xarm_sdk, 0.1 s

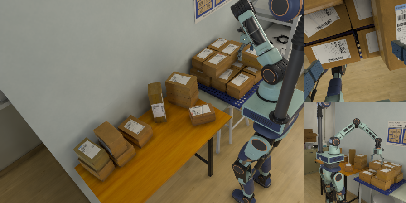R 395 -368 978, -1 -1 -100, -1 -100 1, 138. Base. Camera -331 1011 2027, 60 -41 -68, -67 -72 -16
arm.set_servo_cartesian([394.9, -368.4, 977.6, 179.4, 0.6, -0.7])
arm.set_gripper_position(850)
base.move(0.0, 0.0, 0.0)

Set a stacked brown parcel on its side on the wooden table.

arm.set_servo_cartesian([402.9, -315.8, 982.3, 179.9, -0.5, -0.7])
base.move(0.0, 0.2, 0.0)
